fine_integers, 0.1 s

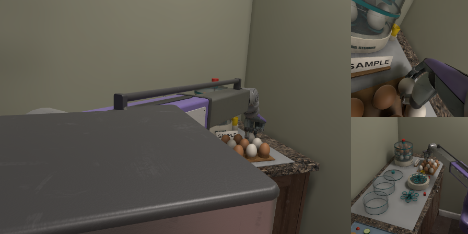R 628 -687 46, 0 0 -100, 57 -82 0, 36, tips 15 18 122, 24 69 123, 6 69 123, -8 29 71, -16 30 62. Base. Camera -322 -40 440, 92 -29 -27, -29 -96 3
62765,-68658,4581,29956,9435,-9,3619,1471,1803,12173,2360,6911,12302,600,6934,12296,-810,2901,7118,-1644,3013,6219,0,0,0

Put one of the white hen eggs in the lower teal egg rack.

62738,-67936,7339,30166,8782,-15,2153,1502,2459,12061,2277,6426,12232,594,6621,12218,-821,2858,6900,-1589,3014,6246,-3,-1,0
